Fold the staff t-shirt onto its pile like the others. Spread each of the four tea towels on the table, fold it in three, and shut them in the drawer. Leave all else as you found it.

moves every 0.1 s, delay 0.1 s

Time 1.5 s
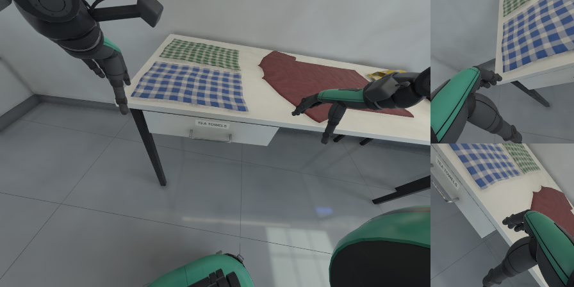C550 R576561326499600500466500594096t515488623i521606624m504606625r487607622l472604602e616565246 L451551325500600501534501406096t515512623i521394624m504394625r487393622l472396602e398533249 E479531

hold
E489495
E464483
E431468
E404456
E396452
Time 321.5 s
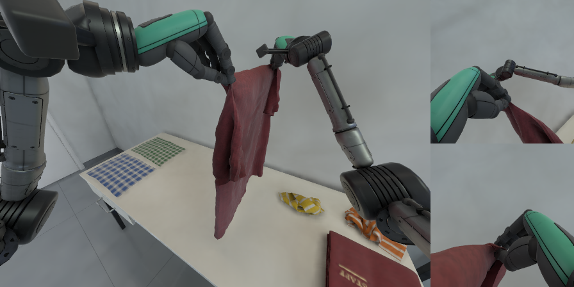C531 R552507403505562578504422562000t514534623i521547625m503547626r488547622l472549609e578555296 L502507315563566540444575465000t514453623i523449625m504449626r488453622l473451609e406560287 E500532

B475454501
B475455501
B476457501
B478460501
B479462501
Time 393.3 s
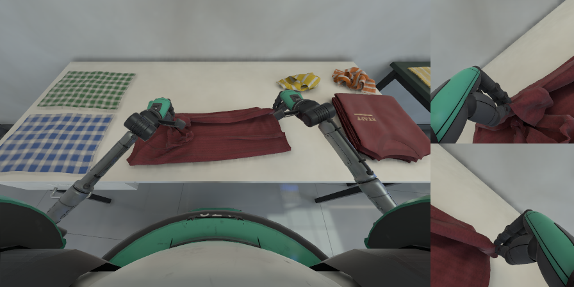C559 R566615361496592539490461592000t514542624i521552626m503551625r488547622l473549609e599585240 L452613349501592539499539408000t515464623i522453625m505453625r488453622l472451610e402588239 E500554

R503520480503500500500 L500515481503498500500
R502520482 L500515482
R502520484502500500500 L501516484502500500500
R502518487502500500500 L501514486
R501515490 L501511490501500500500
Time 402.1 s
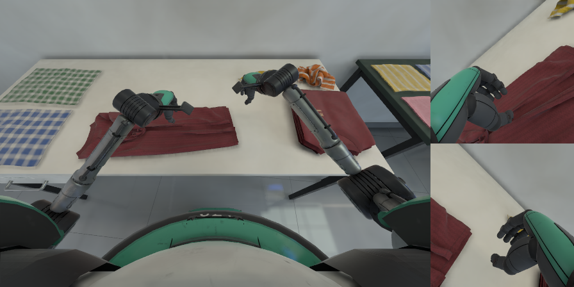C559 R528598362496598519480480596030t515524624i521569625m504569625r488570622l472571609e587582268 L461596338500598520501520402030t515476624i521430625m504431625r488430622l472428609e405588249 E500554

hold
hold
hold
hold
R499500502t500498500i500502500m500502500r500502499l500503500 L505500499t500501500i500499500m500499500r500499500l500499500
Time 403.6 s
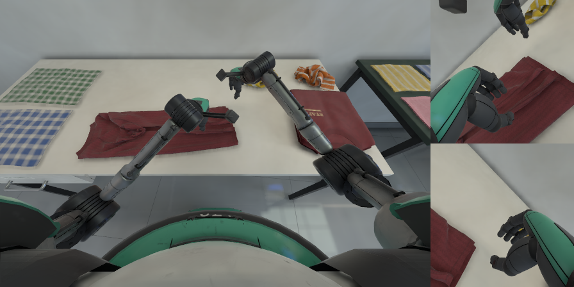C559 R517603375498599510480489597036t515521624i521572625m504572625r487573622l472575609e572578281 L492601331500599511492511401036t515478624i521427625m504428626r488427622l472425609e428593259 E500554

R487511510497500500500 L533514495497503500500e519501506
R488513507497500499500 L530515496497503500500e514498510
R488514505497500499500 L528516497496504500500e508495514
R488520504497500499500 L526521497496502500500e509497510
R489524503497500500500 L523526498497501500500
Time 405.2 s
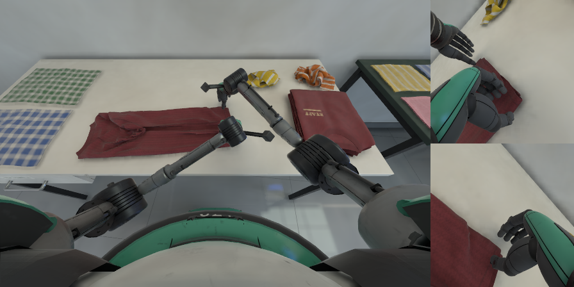C559 R506624379500600500479500598036t515521624i521572625m504572625r487573622l472575609e558577285 L517623329500600500486500401036t515478624i521427625m504428626r488427622l472425609e440594263 E500554

R500508500 L500508499
R499510499 L500510499
R499510499 L499510500
R499510500 L499509499
R500509500 L500508500
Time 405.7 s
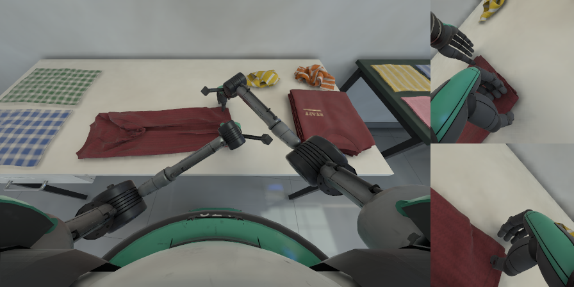C559 R506628379500600500479500598036t515521624i521572625m504572625r487573622l472575609e557578284 L516627328500600500486500401036t515478624i521427625m504428626r488427622l472425609e440594261 E500554

R500507500 L500507500
R500505499 L500505500
hold
hold
Lm500499500
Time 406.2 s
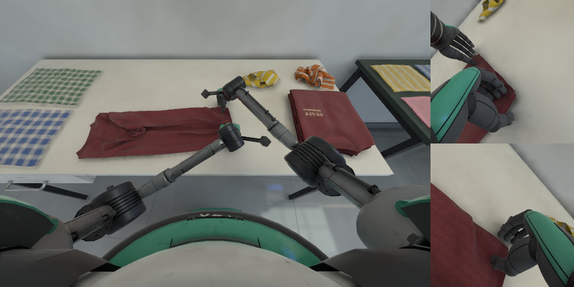C559 R505630380500600500479500598036t514522624i521572625m504572625r487573622l472575609e557578284 L517629329500600501486501401035t515478624i521428625m504428625r488427622l472425609e440594261 E500554

hold
Rt501503500i500497500m500498500r500497500l500497500 Lt500496500i500502500m500502500r500503500l500502500
Rt501505500i500495500m500496500r500495500l500495500 Lt500494500i500504500m500504500r500505500l500505500
Ri500495500m500496500r500495500l500495500 Lr500505500
Ri500495500m500496500r500494500l500495500 Lt500495500i500504500m500504500r500505500l500505500
Rt500504500i500495500m500496500r500494500l500495500 Lt500496500i500504500m500504500r500505500l500505500
Rt500504500i500495500m500496500r500494500l501494500 Lt500496500i500504500m500504500r500505500l500505500
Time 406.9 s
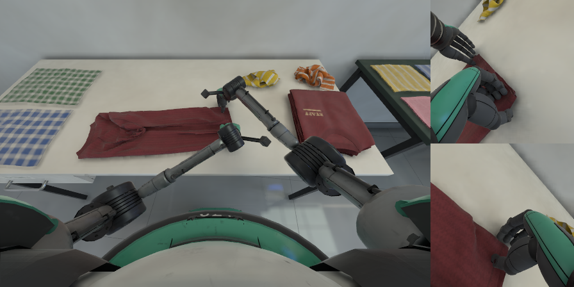C559 R505630379500600500479500598028t515524624i521566625m504567625r487566622l472568609e557578285 L517629329500600501486501401025t515472624i521431625m504432625r488433622l472431609e440594261 E500554

Rt500505500i500495500m500496500r500494500l501494500 Lt500496500i500504500m500504500r500505500l501506500
Rt501505500i500495500m500496500r500494500l500495500 Lt500496500i500504500m500504500r500505500l501506500
Rt501506500i500495500m500496500r500494500l500495500 Lt500495500i500504500m500504500r500505500l500506500
Rt501507500i500494500m500496500r500494500l500495500 Lt500495500i500504500m500504500r500506500l500506500
Rt501507500i500494500m500496501r500494500l500495500 Lt500495500i500505500m500504500r500506500l500506500
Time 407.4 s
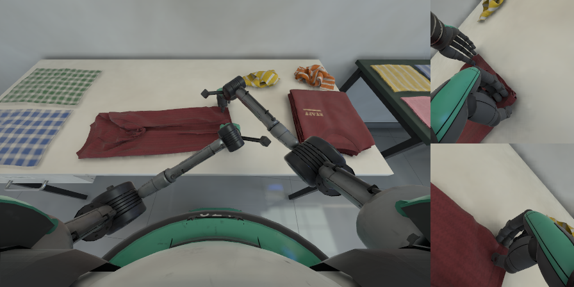C559 R505630379500600500479500598018t514527625i521559626m504561625r487557622l472560609e557578285 L517629329500600501486501401014t515466625i521436625m504438625r488441622l472440609e440594261 E500554

Rt501508499i500494499m500495500r500494500l500495500 Lt500495500i500505500m500504500r500506500l500506500
Ri500493499m500495500r500494500l500494500 Lt500494500i500506500m500505500r500506500l500506500
Rt500503499i500494499m500494499r500495499l500494500 Lt500494500i500506500m500505500r500506499l500506500
Ri500495499m500495499l500495500 Lt500493499i500507499m500505500r500506499
Ri500495499m500495500 Lt500493499i500502499m500505500
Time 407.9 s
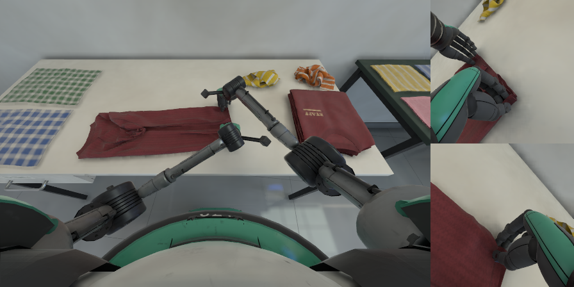C559 R505630380500600500479500598008t515531625i521552626m504555626r487548622l472552610e557578285 L517629329500600501486501401003t515460625i521440626m504443625r487450622l472449610e440594261 E500554

Rm500495500 Lm500506500
Rm500495500 Lt500498499m500506499
Rt501510498i499497499m500498499 Lt500490496i500506498m500503498r500497500l500497500
Rt502523493i498490496m500495497 Lt502476490i499513496m501506496
Rt504535485i498484492m501492495 Lt504464482i499518493m501509495
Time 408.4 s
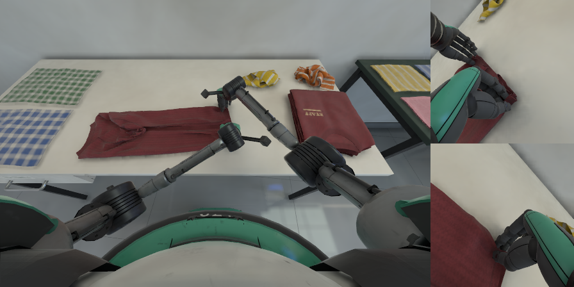C559 R505630379500600500479500598002t515532625i521548625m504549625r487547621l472549609e557578285 L517629329500600501486501401000t515459625i521442625m504446626r487452621l472450610e440594261 E500554

Rt505537483i498481491m501491495 Lt505463480i499519492m501510495
hold
Ri498480490
Rt505536482m500490495
Rt505537482
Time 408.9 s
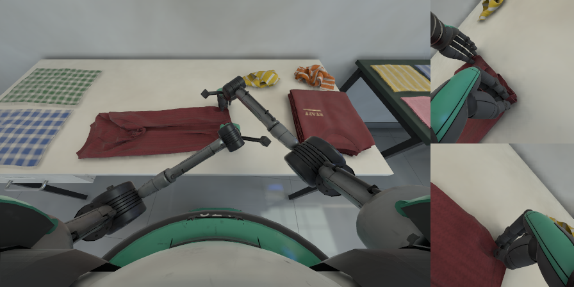C559 R505630379500600500479500598000t514535624i521548625m504549625r487547621l472549609e557578285 L517629329500600501486501401000t516458625i522443625m504445626r487450621l472448610e440594261 E500554

Ri497480490m502490495
Rm503490495
R502500501 L500501499
R501497501 L500498499
R500490501 L499491500
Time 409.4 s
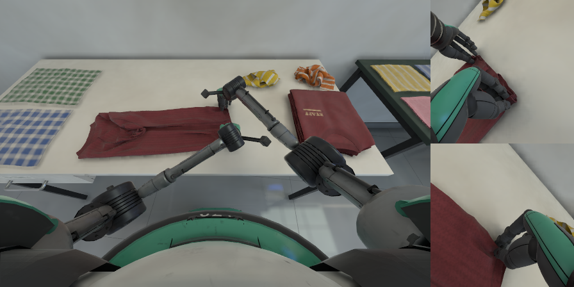C559 R505630379500600500479500598000t514536624i521548625m508549626r487547621l472549609e557578284 L517628328500600500486500401000t516456624i522443625m504446625r487450621l472448610e440594261 E500554

R499482500 L498482500
R497476500 L497476500e497496507
R496474500 L495474499
R493473500 L492474499
R491475500 L489475498
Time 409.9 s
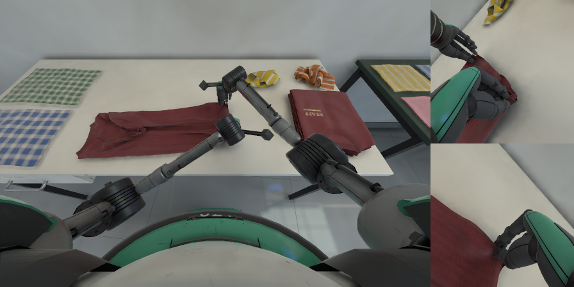C559 R504619380500600500480500598000t514536624i521548625m508549626r487547621l472549609e557576286 L514617328500600500486500401000t516456624i522443625m504447625r487450621l472448610e439593263 E500554

R490477499 L487477498
R490479500 L486479498
R492484500 L488484498
R494490500 L492490498
R497495500 L496496499
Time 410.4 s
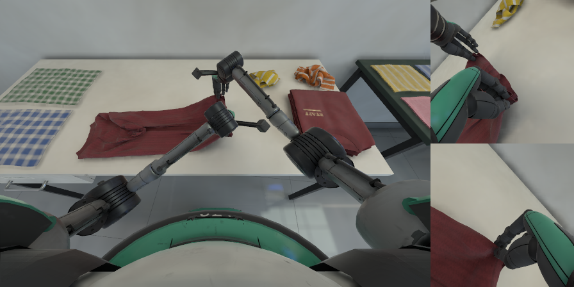C559 R500610379500600500479500598000t514536624i521548625m508549626r487547621l472549609e555574288 L508608327500600500486500401000t516456624i522443625m504447625r487450621l472448610e435592264 E500554

hold
R500500500 L500500500
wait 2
R499498500 L499497499
R498494500 L498494499
R495487500e500494505 L494487498
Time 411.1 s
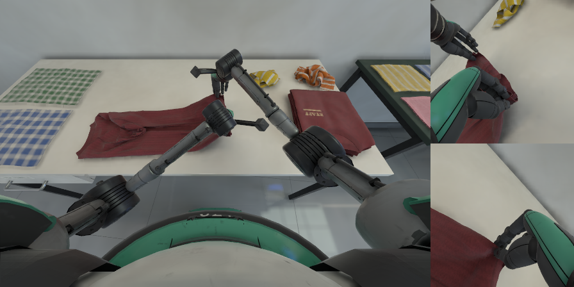C559 R499609380500600500479500598000t514536624i521548625m508549626r487547621l472549609e555573289 L508607327500600500486500401000t516456624i522443625m504447625r487450621l472448610e435592264 E500554

R492481499 L491481497
R489475499 L487475496
R485471500 L483472496
R483470500 L480471496500501500500
R482472499500498500500 L479472496500503500500
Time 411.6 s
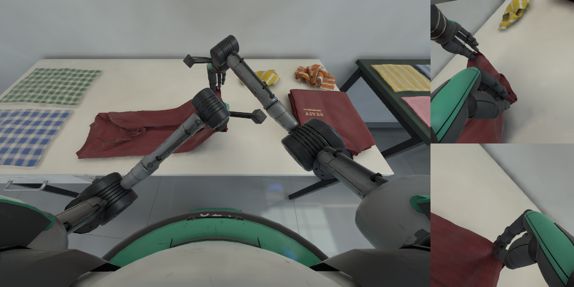C559 R494599379500600500479500598000t514536624i521548625m508549626r487547621l472549609e552569291 L503598325500600500486500401000t516456624i522443625m504447625r487450621l472448610e433591266 E500554

R482474499500496500500 L478474496500506500500e485493506
R481475498500495500500 L476475496499507500500
R480477498500495500500e491484508 L476477497499508500500
R481480498500496500500e495482509 L478481497500507500500
R486486498500497500500e498484507 L483486497500505500500
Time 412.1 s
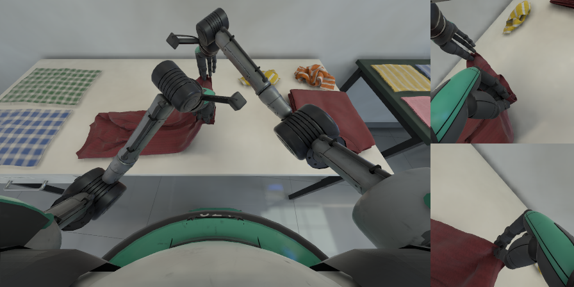C559 R484585379500600500473500596000t514536624i521548625m508549626r487547621l472549609e546560296 L490583323500600500475500403000t516456624i522443625m504447625r487450621l472448610e424588268 E500554

R491491498500498500500e500489505 L488491498500503500500
R496496499e501494503 L494495499
R499499500 L498499499499501501500
L500499500
L500500500500500500500
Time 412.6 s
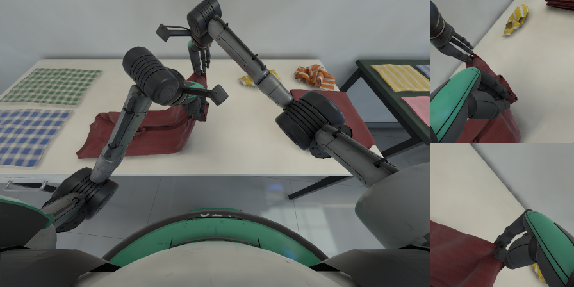C559 R480582378500600500470500596000t514536624i521548625m508549626r487547621l472549609e546557298 L485580323500600500471500404000t516456624i522443625m504447625r487450621l472448610e422587268 E500554

hold
hold
hold
B500502500
B499508500
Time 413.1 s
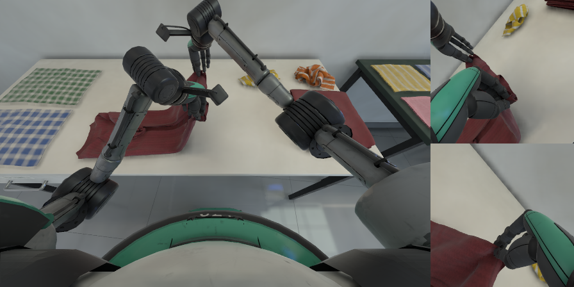C559 R480582378500600500470500596000t514536624i521548625m508549626r487547621l472549609e546557298 L485580323500600500471500404000t516456624i522443625m504447625r487450621l472448610e422587267 E500554

B499515500
B498523500
B498530500
L498499500 B497537499
B497542499
